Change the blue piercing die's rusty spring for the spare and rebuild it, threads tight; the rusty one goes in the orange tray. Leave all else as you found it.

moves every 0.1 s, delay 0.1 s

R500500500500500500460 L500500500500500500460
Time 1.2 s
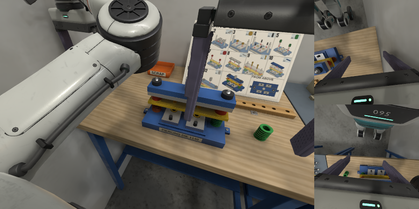C541 R525540283500600500409500542128e587487243 L441556361500600500409500542128e487516308 E524541

R501500501500508500460 L505495511500500507460
R502500503500520500460 L512488527499501518460e503512502
R503501504500527500500 L520483537500503527500e503515504
R503501505500529500460 L525482541503505531500
R504500505500531500460 L526479540505509534460
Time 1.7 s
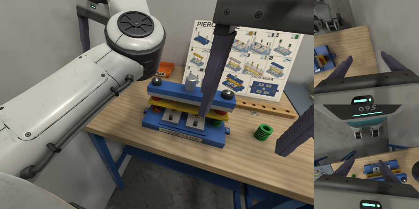C541 R526541284500600500431500572088e586485241 L449549375463593502417467545092e488522309 E524541

R504500505500534500460e495491491 L520476535503514536460
R504501506500536500460e494489489 L511474528498517538470
R503501505500536500466e494490491 L499471519491518538500
R503500506500536500500e494491492 L491467510485516536500
R504500506501536500500e493492492 L485462501478512534500
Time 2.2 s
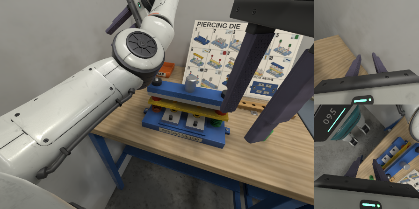C541 R528541288500600499492501600048e583480236 L453533388414548515474432569044e487528312 E524541

R504501506501536500500e492492491 L482459494473507533500
R504501505500537500500e491492492 L483456488470501532500
R504500505500537500500e491492493 L487453483468496530500
R504500506500536500500e490492493 L491451477467490527500
R503501506500536500500e489492493 L497449470467485525500
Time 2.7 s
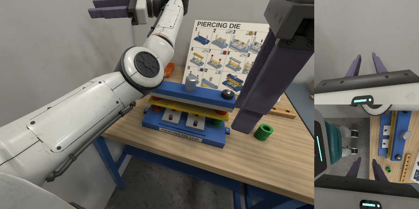C541 R530541291500600500559500581044e577475232 L445508380400496501502478598044e487535314 E524541

R503501505500536500500e491494495 L503449464468480522500
R504501505500536500500e497498499 L510450458469475519500
R504501506500537500500e498499501 L517452452471470515500
R504500506500537500500e499501502 L524456446475466511500
R504500505501536499500e502502503 L530461438479462506500e500512500
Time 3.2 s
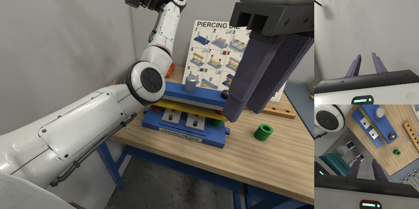C541 R532542294499600500597501522044e575474232 L452481355416457467453527584044e488542313 E524541

R505501505500536499500e501501503 L535467433484459502500e495515503
R504501506500537500500e500501503 L538477429492458497500e488516508
R503501506500537500500e498501502 L539488426499458493500e483514511
R504501506500536500500e499501502 L539499425507459489500e485508510
R504500505500536500500e499501502 L537510427515461487500e483503511
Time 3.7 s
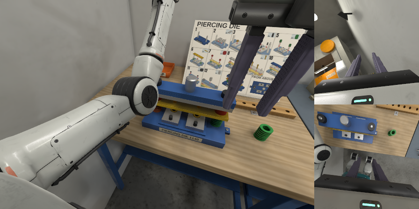C541 R535542297500600500589500454044e575474233 L472470316456457421413543524044e483549316 E524541

R504501505500537500500e502503504 L534523435523464487500e481500512
R503501506500536500500e499501502 L529533447527468487500e478497513
R503500505500532500500e500501502 L524537462528475488500e459494521
R503500504500529499500e500501502 L519540475528480490500e445491525
R503501504500527500500e498499501 L517542487528483492500e438484522
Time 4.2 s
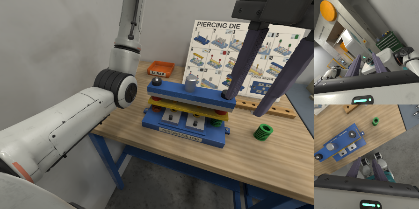C540 R537542300500600500543500410044e575475235 L488488289502507400420560503044e465548325 E524541

R502501504500525500500e500501502 L516542497527487492500e436475517
R502500504500524500500e500502503 L515542505526490493500e445475509
R503500504500523500500e497500501 L515542511527492493500e455473503
R503500503500523500500e500501502 L515543518528496494500e460468499
R502500503500524500500 L514544524528498495500e471471497
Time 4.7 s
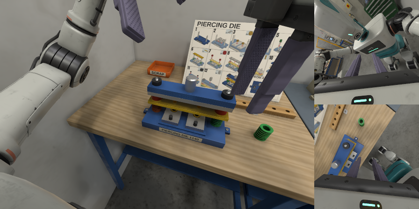C541 R538542302500600500497500400044e575476236 L497512293522553418427564522044e438533330 E524541

R503501504500525500500e497499501 L513545530529501496500e479474495
R503501505500527500500 L511546539532505498500e485470493
R503501504500528500500 L508544546535508499500e489470492
R503500504500531499500 L503541555537511503500e496469491
R504500505500535499500 L497536563538515507500e500466489
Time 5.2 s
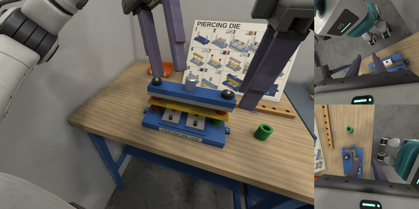C540 R540543304500600500446500416044e570474236 L502536316516591462434539565044e431517326 E524541

R504501506500533500500 L492523560534516510500e501466487
R503501505500527500500 L490511550527513510500e501469487
R502500502500516500500 L494504530516508506500e500481491
L498501510506503502500
L501500501
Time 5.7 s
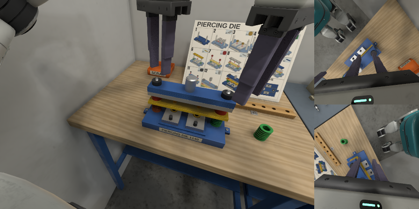C540 R541543306500600500417500445044e566473235 L499543337500600499447500585044e432505321 E524541

hold
hold
hold
L501500499
hold
hold
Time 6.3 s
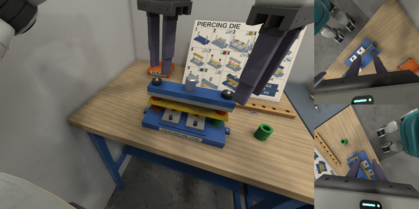C541 R541543306500600500417500444044e566473235 L499543337500600500447500585044e432505321 E524541

hold
B500500498
B500500491
B500500480
L501500500 B500500469
B500500459
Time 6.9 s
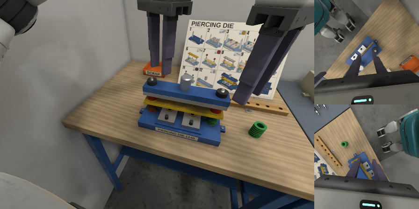C541 R541543306500600500417500444044e566473235 L499543337500600500447500585044e432505321 E524541

R501500500500501500500 L501500500 B500500450
B500500441
L501500499 B500500435
B500500430
R500500499 B500500426
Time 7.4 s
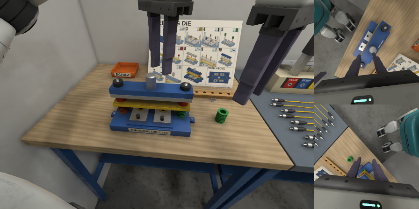C541 R541543306500600500417500445044e566473235 L499543337500600500447500585044e432505321 E524541

B500500424
B501500424
L500500500 B501500425
B500500427
B500500432
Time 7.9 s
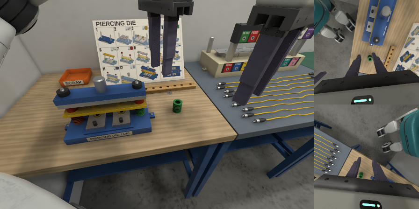C541 R541543306500600500417500445044e566472235 L499543337500600500447500585044e432505321 E524541

B500500438
B500500445
B500500453
B500500463
R499500501 L499500500 B500500473
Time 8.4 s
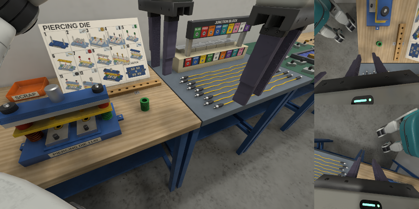C540 R541543306500600500417500445044e566473235 L499543337500600500447500585044e432505321 E524541

B500500484
L498500501 B501500494
R499500500 B510500499
B525500501
L502502502500500500500 B540500501
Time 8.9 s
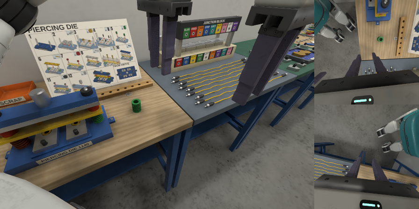C540 R541543306500600500417500445044e566473236 L499543337500600500447500585044e432505322 E524541

B549500500
B553500500
B550500500
B541500500
B527500500
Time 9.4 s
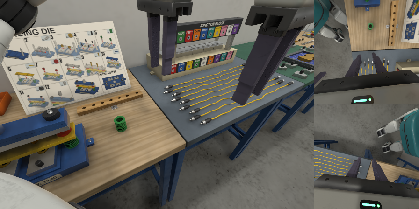C541 R541543306500600499417500445044e566472235 L499544337500600500447500585044e431505321 E524541

B511500500
B501500504
B498500511
B499500520
L499500501 B500500529
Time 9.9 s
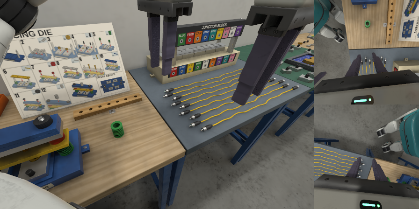C540 R541543306500600500417500445044e566473236 L499543337500600500447500585044e432505321 E524541

B500500537
R499500500501499500500 B500500544
L499500500 B500500551
R500500501500500500500 B501500557
B501500563
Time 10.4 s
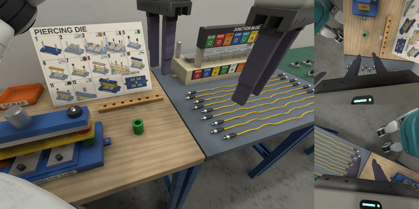C540 R541543306500600500417500444044e566473235 L499543337500600500447500585044e431505321 E524541

R499500500 B500500568
B500500572
B500500576
B500500578
B500500579
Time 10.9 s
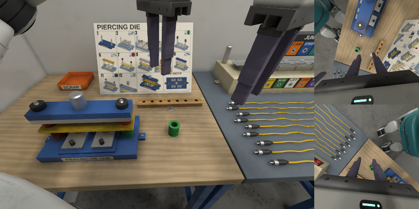C541 R541543306500600500417500444044e566473235 L499543337500600500447500585044e431505321 E524541

L499500500 B500500580
B500500579
B500500578
B500500575
B500500572
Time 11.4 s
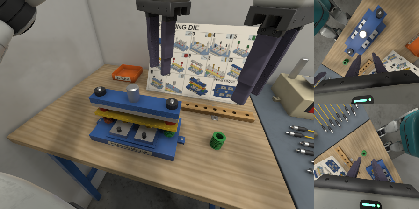C541 R541543306500600500417500444044e566473235 L498543337500600500447500585044e431505321 E524541

B500500568
B500500563
B500500558
L501500500 B500500551
R501500500 B500500544
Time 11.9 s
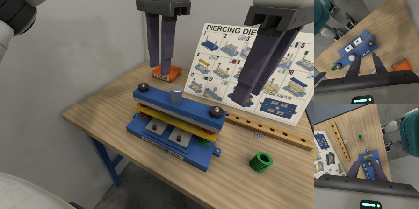C541 R541543306500600500417500444044e566473235 L499543337500600500447500585044e431505321 E524541

B500500537
B500500529
L501500499 B500500520
B500500511
R501500499
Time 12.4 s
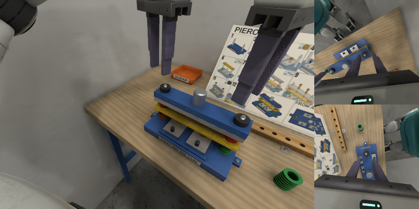C541 R541543306500600500417500444044e566473235 L499543337500600500447500585044e431505321 E524541

L501500500
hold
hold
hold
E488502
E461505
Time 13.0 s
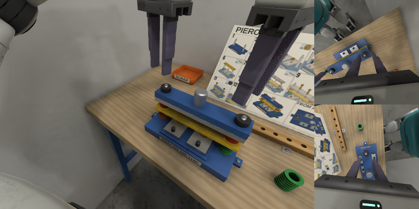C541 R540543306500600500418500443044e566472236 L498543337500600500446500584044e431505321 E524541

E431510
E410513
E410513
E431510
hold
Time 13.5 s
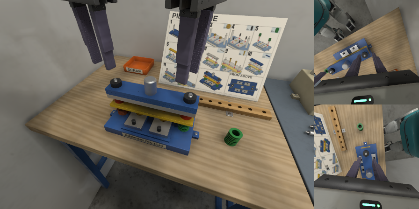C544 R507542318500600500447500415044e559471264 L455542329500600500417500555044e401504287 E500544

hold
hold
hold
hold
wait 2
R506514499500493500500 L507513502500502500500
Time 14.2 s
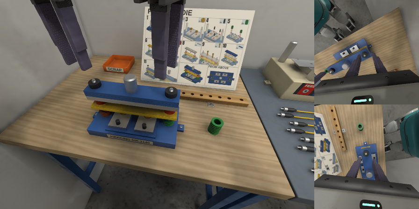C544 R502542319500600500452500412044e557471268 L450542327500600500413500550044e397504282 E497545

R511528498500487500500 L513527504500505500500
R510533499500490500500 L511533505500504500500
R506530500500495500500 L506530503500502500500
R502520500 L501520500
R501509500500499500476 L500509500500500499476
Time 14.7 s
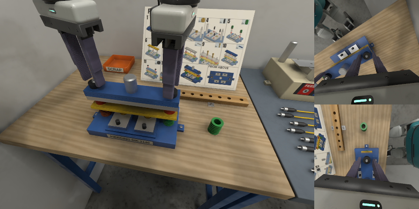C545 R506557318500600500466500406044e562473271 L454557328500600500416500555044e397510285 E497545

R500503500 L500503500
L500501500500500500500
R500501500 L500501500
hold
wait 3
R500500500500477500500 L500501500500477500500
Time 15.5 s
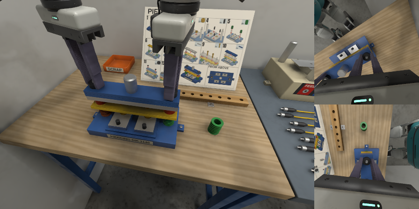C544 R505558318500600500466500406031e562474272 L454557329500600500416500555029e396511285 E497545

R500500500500454500500 L500501500500454500500e500491496
R500500500500446500500 L500501500500446500500
R500500500500446500500 L500501500500445500500
R500500500500446500500 L500501500500446500500e502491496
R500500500500446500500 L500501500499446500500
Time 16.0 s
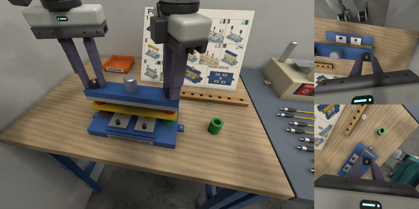C544 R505558318500600500550500413031e569481280 L454557329500600500404500471029e396507283 E497545

R500500501500446500500e509513513 L500501500499445500500
R500500501499446500500 L501501500500445500500
R500500501499446500500 L501501500500446500500
R500500501500446500500 L501501500499446500500e504489495
R500500501500446500500 L501501500499446500500
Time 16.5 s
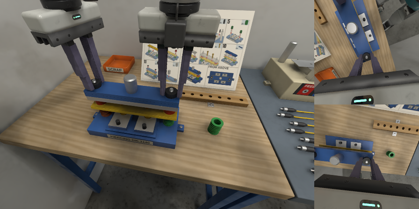C544 R506558318500600500600500500031e574489287 L454557329500600500477500403029e398501280 E497545

R499500501500446500500e504512509 L501501500500446500500
R499500501500446500500 L501501500500446500500
R499500501500446500500 L501501501500446500500
R499500501500446500500 L501501501500446500500e506488494
R499500501500446500500e502511507 L501501501500446500500
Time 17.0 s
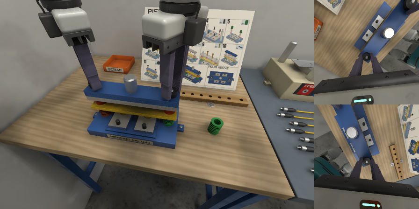C544 R506557318501600500551500586031e576497293 L454557329500600500572501431029e399496277 E497545

R499500500500446501500 L501501501500446500500
R499500500500446501500 L501501501500446500500
R499500500500445500500 L500501501500446500500
R499500500500445500500e499510506 L500501501500446500500e509487493
R499500500500446500500 L500501501500445500500
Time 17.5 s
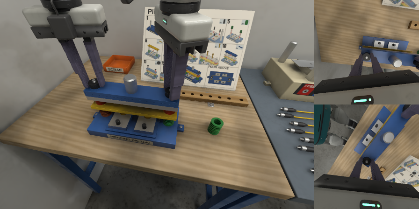C544 R506557319500600500451500587031e576503296 L454557328500600500596500528029e403489274 E497545

R499500500500446500500 L500501501500445500500
R499500500500446500500 L500501501500446500500e504495497
R499500500500446500500e499509504 L500501501500446500500e501500500
R499500500500446500500e500500500 L500501501500446500500e501499499
R500500500500449500511e500498499 L500501501500449500513
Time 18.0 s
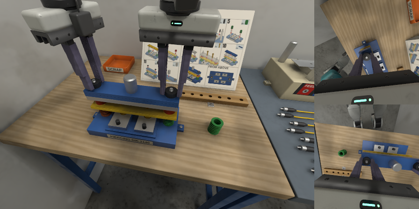C544 R505557319500600500400500501031e576508299 L454557328500600500524500597029e405486272 E497545

R500500500500465500500 L500501500500465500500
hold
R500501500500517500500 L500501500500517500500
R500501500500542500500 L500500500500543500500
R500500500500552500500e500487494 L500499500500553500500
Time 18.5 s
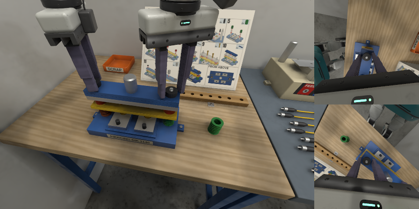C544 R505557318500600500402500481042e576507298 L454557328500600500504500600042e405486272 E497545

R500500500499554500500 L500500501500554500500
R500499500499555500500 L500500500500554500500
R500500500500555500500e500487493 L500500500500554500500
R500500500500554500500 L499500500500554500500
R500500499500554500500 L500500500500554499500e494510505
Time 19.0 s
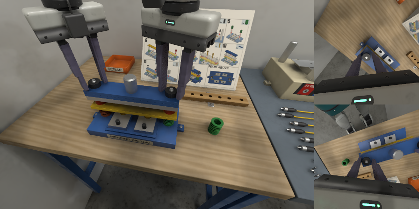C545 R506557318500600500435500576042e576500295 L454557328500600500588501547042e401494276 E497545

R500500500500554500500 L500500500500554499500
R500500500500554500500e499486490 L500500500500555500500
R500500500500554500500 L500501500500554500500
R500500500501554500500 L500500500500554500500
R499500500501554500500 L500500500500554500500e497508504
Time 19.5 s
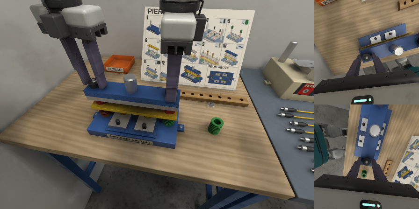C544 R506557318500600500532500595042e575493290 L454557329500600500585500447042e398500279 E497545

R500500500500554500500 L500500500500554500500
R500500500500554501500e495485488 L500500500500554500500
R500500500500554500500 L500501500500554500500
R500499500500554500500 L500500500500554500500
R500500500500554500500 L500500500500554500500e499507504
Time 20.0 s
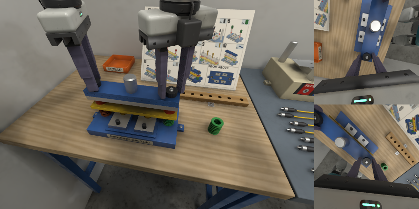C544 R505557318500600500598500520042e572485284 L454557329500600500497500400042e397505282 E497545

R500500500500554500500 L501500500500554500500
R500500500500554500500e489484485 L500500500500554500500
R500500500500554500500 L499500500499554500500
R500500500500554500500e493492491 L500500500500554500500
R500500500500554500500e498498497 L501500500500554500500e500503501
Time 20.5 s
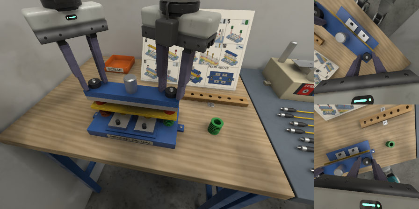C544 R506557319500600500566500425042e567478277 L454557329500600500412500452042e397510284 E497545

R500500500500554500500e497497496 L500500500500554500500e501496498
R500500500500554500500 L500500500500554500500
R500500499500550500478 L500500500500551500478
R500500500500534500500 L500500500500535500500e500503502
R500500500500517500500 L500500500500517500500
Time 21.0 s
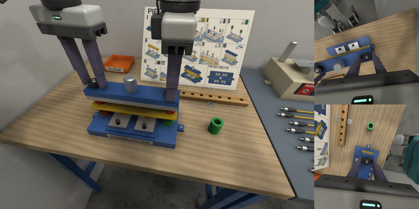C544 R506557318500600500475500403042e563474272 L454557329500600500412500547042e397511285 E497545

R500500500500506500500 L500500500500506500500
hold
hold
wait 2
R500500500500477500500 L500501500500477500500
R500500500500453500500 L500501500500454500500
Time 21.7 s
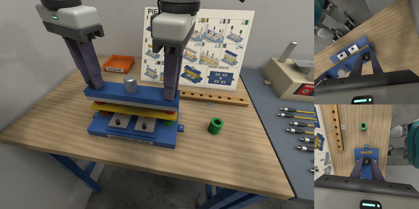C544 R506558318500600500470500404031e564475273 L454557329500600500414500550029e397511285 E497545

R500500500500446500500 L500501500500446500500e500491495
R500500500500446500500 L500501500500446500500
R500500500500446500500 L500501500500446500500
R500500500500446500500 L500501500500446500500
R500500500500446500500e508513512 L500501500500446500500e502489496
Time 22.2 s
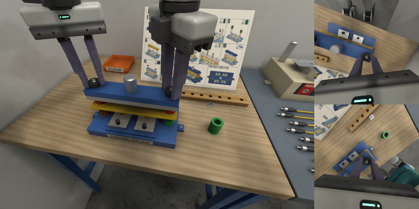C544 R506557318500600500567500426031e571483282 L454557329500600500412501452029e397506282 E497545

R500500500500446500500 L500501500499445500500
R500500500500446500500 L501501500499445500500
R500500501500446500500 L501501500499446500500e503490496
R500500501500446500500 L501501500499446500500
R500500501500446500500 L501501500499446500500
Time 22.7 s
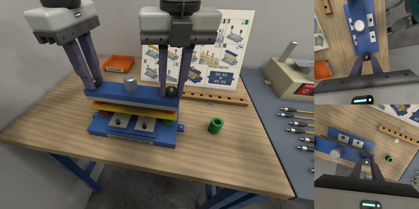C544 R506557318500600500598500521031e575491289 L454557329500600501498501400029e398501280 E497545

R499500501500446500500e502512508 L501501500499446500500
R499500500500446500500 L501501500499446500500e505488494
R499500500500446500500 L501501501499446500500
R499500500500446500500 L501501501499446500500
R499500500500446500500 L501501501500446500500
